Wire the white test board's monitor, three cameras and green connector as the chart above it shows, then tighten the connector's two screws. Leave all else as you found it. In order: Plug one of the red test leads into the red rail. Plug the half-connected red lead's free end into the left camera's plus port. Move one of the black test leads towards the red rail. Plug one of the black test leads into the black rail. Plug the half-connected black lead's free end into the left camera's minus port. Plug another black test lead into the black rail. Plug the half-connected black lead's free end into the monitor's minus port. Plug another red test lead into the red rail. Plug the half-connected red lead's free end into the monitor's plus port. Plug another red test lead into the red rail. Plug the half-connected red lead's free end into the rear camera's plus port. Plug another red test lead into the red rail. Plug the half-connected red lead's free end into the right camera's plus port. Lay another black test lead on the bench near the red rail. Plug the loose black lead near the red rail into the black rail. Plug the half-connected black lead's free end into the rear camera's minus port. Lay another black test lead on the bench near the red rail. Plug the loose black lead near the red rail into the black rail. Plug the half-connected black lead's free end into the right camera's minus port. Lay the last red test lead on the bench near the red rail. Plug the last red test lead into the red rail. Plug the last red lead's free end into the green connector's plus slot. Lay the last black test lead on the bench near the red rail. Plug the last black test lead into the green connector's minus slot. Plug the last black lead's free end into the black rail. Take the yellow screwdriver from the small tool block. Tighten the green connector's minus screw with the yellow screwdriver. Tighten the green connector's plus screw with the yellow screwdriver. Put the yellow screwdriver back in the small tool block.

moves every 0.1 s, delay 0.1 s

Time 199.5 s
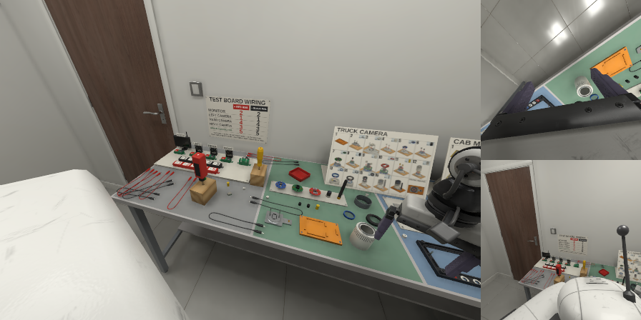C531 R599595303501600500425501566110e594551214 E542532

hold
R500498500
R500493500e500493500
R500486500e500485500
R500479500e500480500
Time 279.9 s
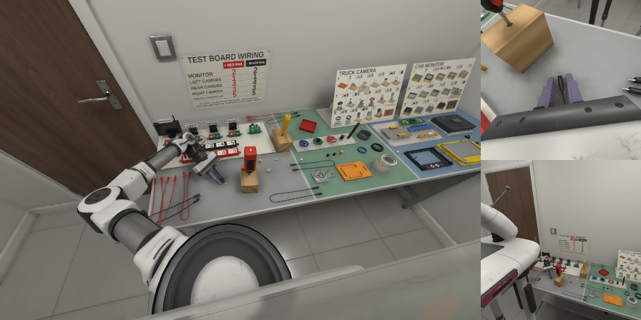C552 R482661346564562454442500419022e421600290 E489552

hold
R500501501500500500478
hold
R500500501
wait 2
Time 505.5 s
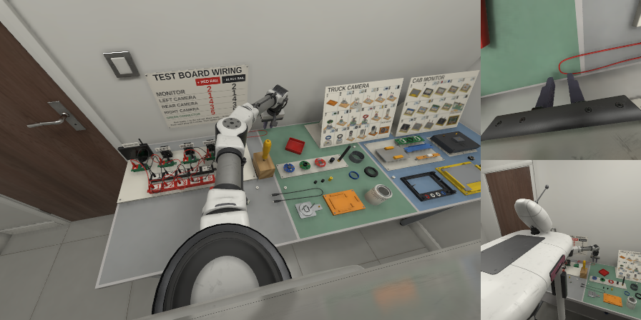C552 R541655429496598521402500480023e498587339 E489552

R500516502
R499511501500500500500
R499506501
R501504500
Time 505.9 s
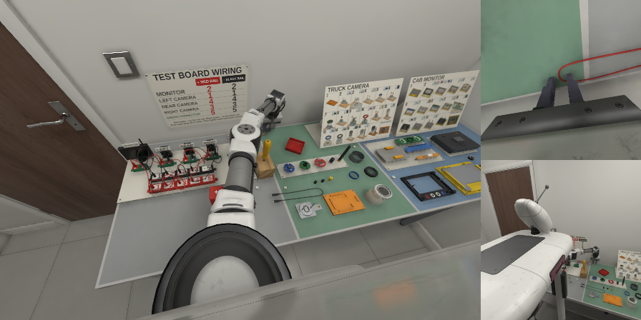C552 R540663430496598517402500480023e506591338 E489552

R500504500
hold
hold
R500502500500500500477
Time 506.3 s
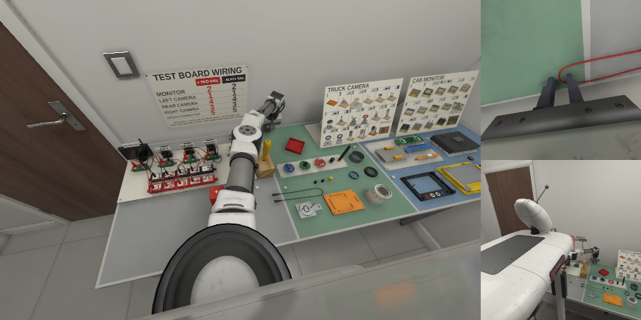C552 R541664430497598517402500480023e507592338 E489552

hold
hold
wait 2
R498501500
hold
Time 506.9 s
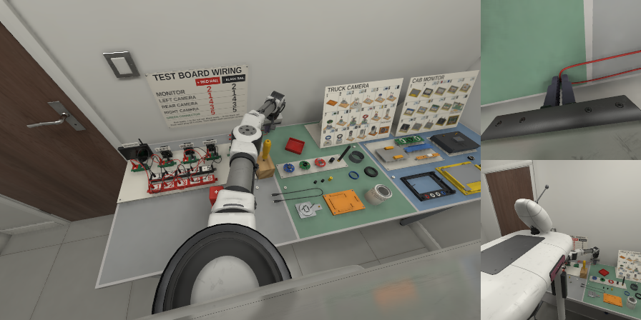C552 R541664430497598517402501480002e507592338 E489552

hold
hold
hold
R499489498
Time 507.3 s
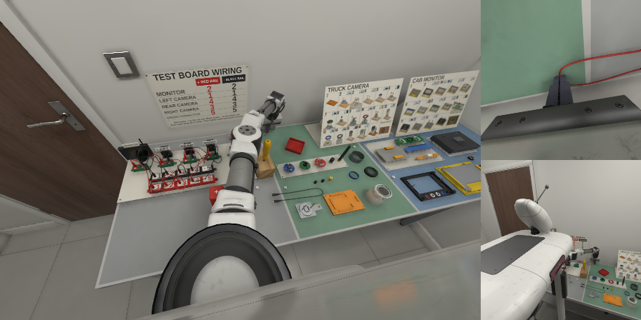C552 R541664430497598517402500480001e507592338 E489552

R498477496
R495466494501500500500e469479503
R490462492502500500500e462476502
R481460490503500501500e455476498
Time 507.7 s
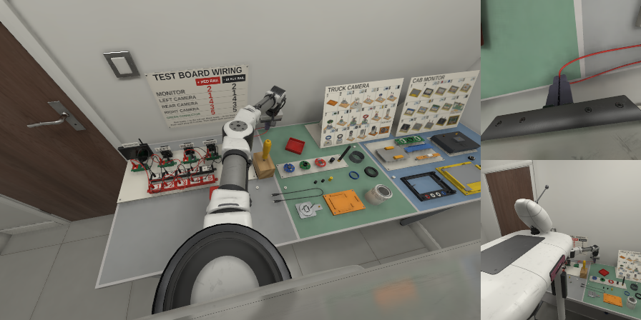C552 R540655429497598518402500480001e499587339 E489552

R476460489504500501500e453475495
R472459489504500501500
R471460489504500501500
R473459490505500500500
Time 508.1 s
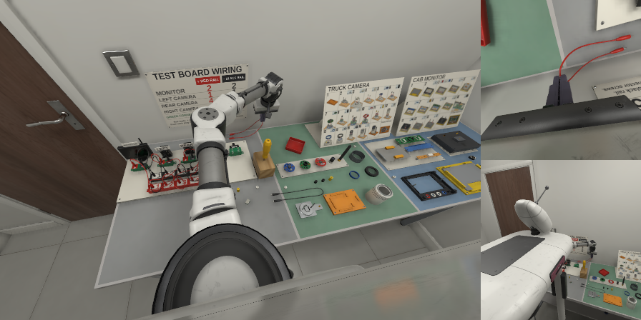C552 R530637424495597524402499480001e479575338 E489552

R474458489505500500500
R475457489504500501500e470476486
R476456490504500501500e474472485
R478455490505500501500
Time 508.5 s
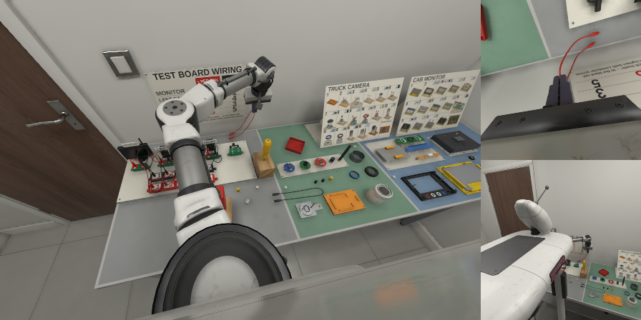C552 R518619419494595531402500480001e463566332 E489552

R479456489505500501500
R480455489504500501500
R480455489504499501500e483477483
R480456487504499501500e483476481
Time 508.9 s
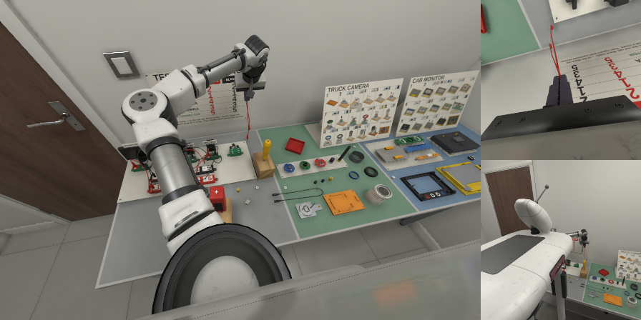C552 R509599414492592539402500480001e453557325 E489552

R478458484504499501500e482478479
R476461480503499500500e480482477
R475464476e479486476
R475469471500498499500e477499479
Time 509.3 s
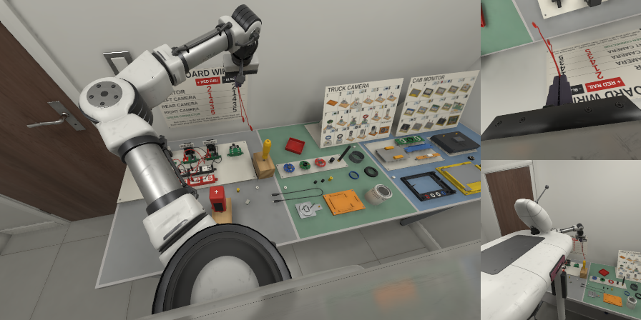C552 R499581407491589544402500479001e445547315 E489552

R474473468500497499500e476502478
R472477466499497499500
R471480464498497498500
R471484462498497498500
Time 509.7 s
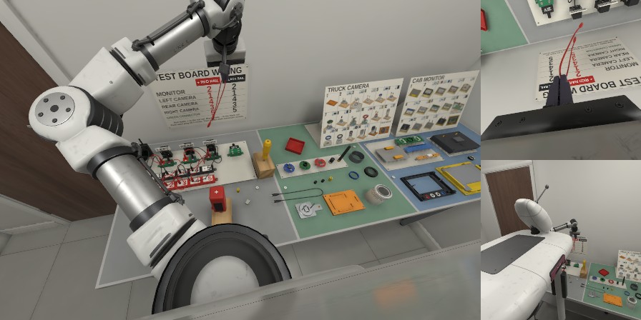C552 R488569393491589544403502476001e435546305 E489552

R470487462498498498500e478498466
R469490462498498498500
R468493461498497499500e480499461
R467497461497497499500e481500458
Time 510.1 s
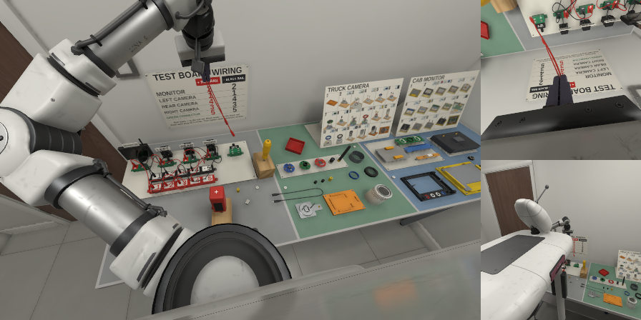C552 R475562376492590542404504472001e425545290 E489552

R467500462497498499500e482505459
R467501462498498498500e483511460
R466502462498498498500e485514460
R466502462497498499500e488512459
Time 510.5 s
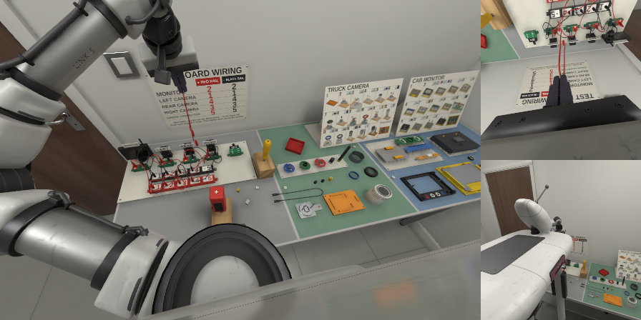C552 R460562359492592539405505469001e416548271 E489552

R466503462497498499500e491509456
R467504462e496501449
R467505462498498499500e499500447
R467507462497498499500e500508454
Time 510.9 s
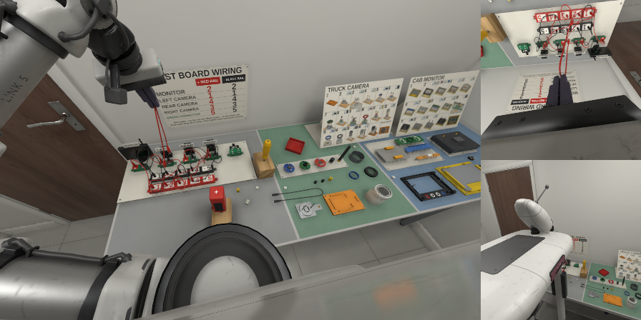C552 R446563343492593536406505467001e413551251 E489552

R467511463497498499500e503508454
R468515464497498499500e507505453
R469516464497498499500e507510459
R469519465497498498500e505521464
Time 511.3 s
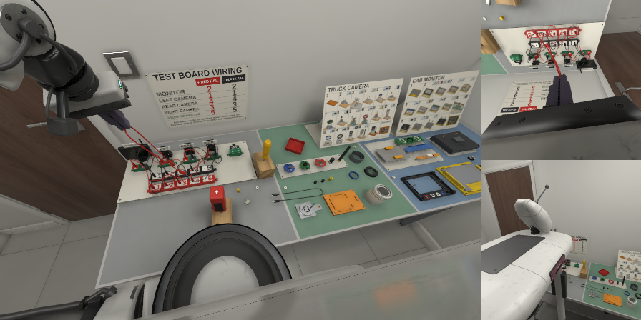C552 R431568326493594532407505464001e414554230 E489552

R469523466497498498500e509515465
R470525467496498499500e514505461
R471524467496498500500e513508467
R471524467497498499500e510519473
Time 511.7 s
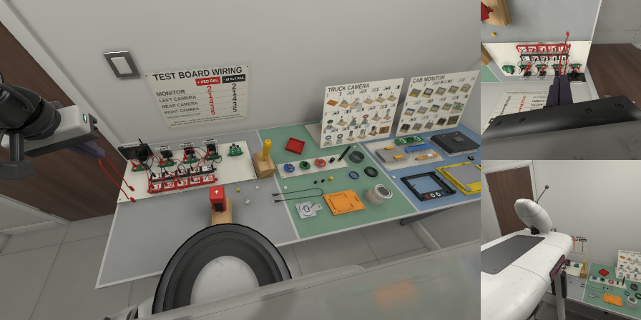C552 R418577311494596528408506461000e418560213 E489552

R471526467497498499500e510522475
R471526467497498499500e511519477
R473526469496498499500e507525485
R482532477495498499500
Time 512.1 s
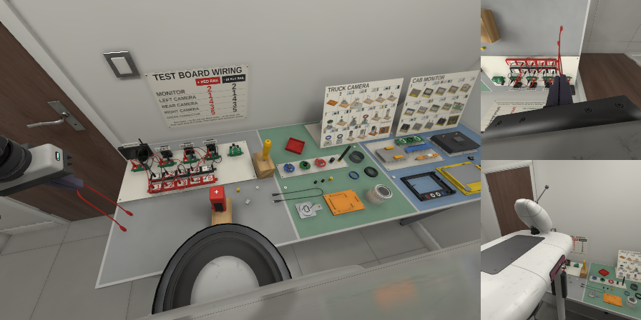C552 R405588297495597524409506458000e423569202 E489552

R493539487495499499500
R507541498495499499500e499532503
R519539507495500499500e497519506
R528534514495500500500e497493504
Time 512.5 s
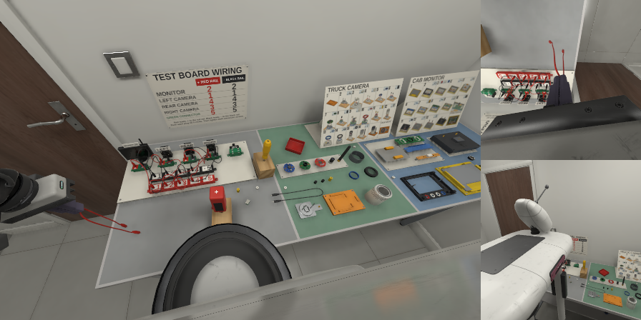C552 R402604290497599517411505456000e424582200 E489552

R534529516496500500500e496487505
R538527518497500499500e492499513
R539527519498500499500e491506516
R538528519498500499500e489509520
